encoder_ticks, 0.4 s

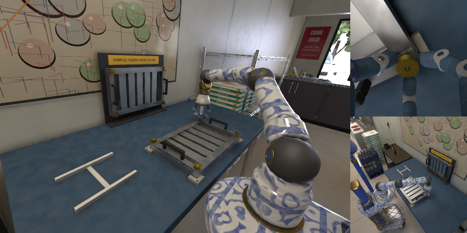R joints 60 60 54 60 -45 79 46, 544 -350 923, 0 1 -100, 49 -87 0, 30, tips 0 -23 146, 19 13 145, -20 13 146. Torso joints 503. Base. Camera 73 455 1301, 59 -70 -39, -74 -66 7
2729,2732,2661,2731,1533,2944,2573,30,0,-23,146,19,13,145,-20,13,146,503,0,0,2048

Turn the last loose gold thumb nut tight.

2755,2774,2759,2730,1442,2985,2018,34,0,-24,147,21,12,146,-22,13,147,503,0,0,2048
